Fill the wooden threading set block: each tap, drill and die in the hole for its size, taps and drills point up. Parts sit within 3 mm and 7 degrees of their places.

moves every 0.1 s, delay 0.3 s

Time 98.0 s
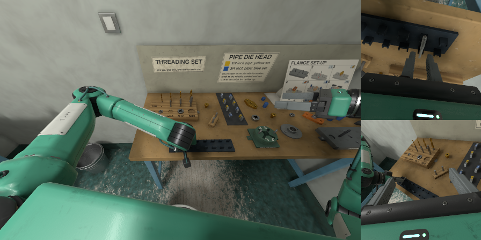C547 R580562330433542561573522565110e632621255 L500627334500587550400500500022e415572343 E509547

hold
hold
hold
L499500500500500500478
hold
L499499499
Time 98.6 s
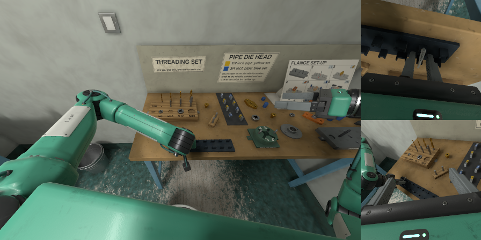C547 R580562330433542561573522565110e632621255 L500632334500587550400500500022e416576342 E509547

hold
hold
hold
hold
hold
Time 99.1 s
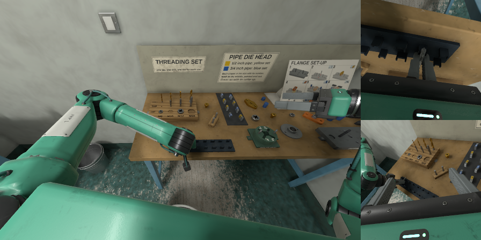C547 R580562330433542561573522565110e632621255 L500632334500587550400500500007e416576342 E509547

L499493500499498498500
L499480501498496496500
L496469505495492492500
L493464511490486486500
L490465519487482482500
L487469526487481481500
L485475531487481481500
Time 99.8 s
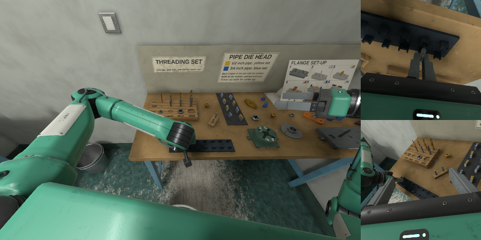C547 R580562330433542561573522565110e631621255 L500625335502588547400506493007e412573342 E509547

L483481534487481481500
L482485536488481481500
L482487537488481480500
L483487538487481480500
L483487538487481481500
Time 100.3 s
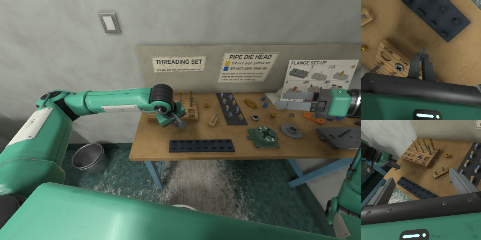C547 R580562330433542561573522565110e632621255 L493610349521594527416532456007e390572334 E509547

L483488537487481481500
L482488537487481481500
L482487538487481481500
L483487538488481481500
L483490538488481481500
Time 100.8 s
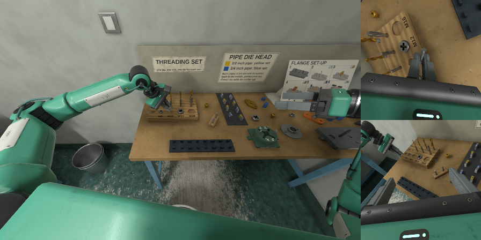C547 R580562330433542561573522565110e632621255 L485604369546587517451541423007e376576324 E509547

L482494538487481481500
L484505535487481481500e497512493
L486518530487481481500
L490528523488481481500
L494533513489482483500
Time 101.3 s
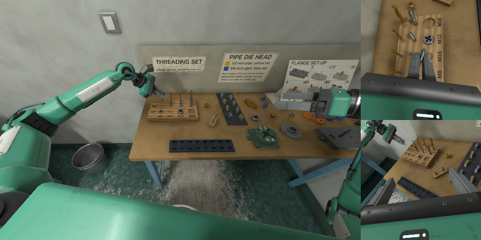C547 R580562330433542561573522565110e632621255 L476598390568571518495528404007e372580318 E509547

L497531506491486487500
L499525502495492492500
L500516500498496496500
L500507499
hold
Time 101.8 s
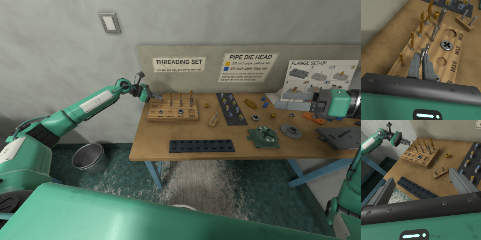C547 R580562330433542561573522565110e632621255 L471613401581552528531503405007e370591312 E509547

hold
L500499498
L500500498
L500501499500500501500
L500502499
L500503499
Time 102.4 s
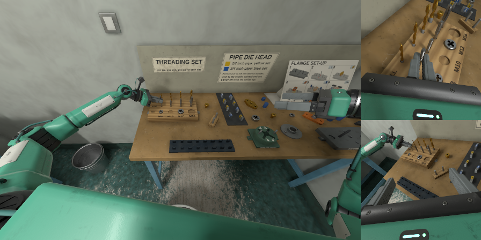C547 R580562330433542561573522565110e632621255 L471617401581550530535500406007e370594311 E509547

L500504499
L500504499
L500504499
L500504499
L500504499
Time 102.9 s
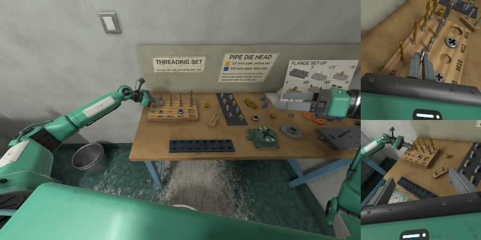C547 R580562330433542561573522565110e632621255 L471619401581550530535500406007e370594311 E509547

L500504499
L500504499
L500504499
L500504499
L500504499
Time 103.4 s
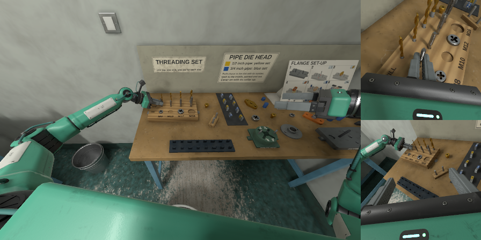C547 R580562330433542561573522565110e632621255 L471622401581550530535500406007e370595310 E509547

L500504499
L500504499
hold
hold
hold
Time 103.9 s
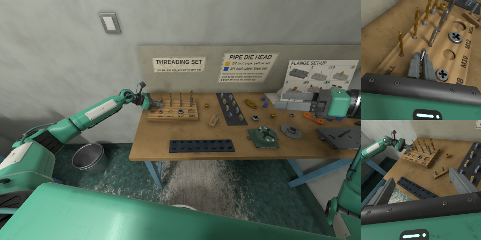C547 R580562330433542561573522565110e632621255 L471625402581550530535500406007e371596310 E509547

R507504510499502498460 L500499499501500500515
R515510523497504496460 L498497498
R523518536495506494460 L488489494500499500500
R528525543494507492476e504490510 L477478488499498501500
R530531544494508491500e502493510 L469463481497495504500
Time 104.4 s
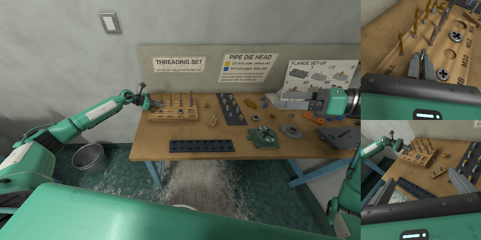C547 R582564333435544562574521563098e632620255 L471625401581550530535501406018e371597310 E509547

R530537542493509491500e501495508 L468451477495492508500
R530541541493509491500e500495507 L473443474494490509500
R529543540494509490500e498496508 L480440472493490509500
R529543540494509490500e497497511 L484441469493490510500
R528544539493509490500e495497514 L485448464493489510500
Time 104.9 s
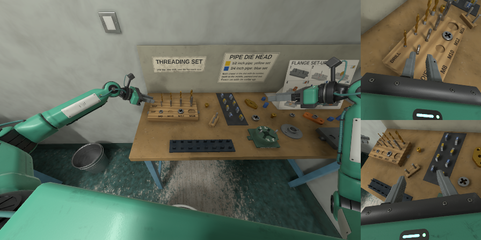C547 R597579355450560563585517550063e635616259 L458608393574558535544499410022e360585303 E509547

R526547535493509491500e494499513 L482473453493489510500
R522550530494509491500e492502510 L479498444493489510500
R515551520494509491500e492506506 L476510441494490509500
R509548512495508492500e492509502 L476508445494491508500
R504539505497505495500e493510498 L481501458495494506500
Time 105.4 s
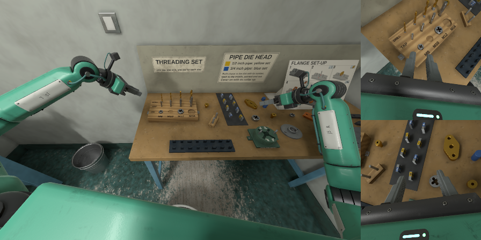C547 R612604375471575560593508535063e633614264 L448586373554574540562498421022e350568294 E509547

R502527502499502497500e495508497 L488493473497497503500
R501513500 L494494487
hold
L500499499
hold
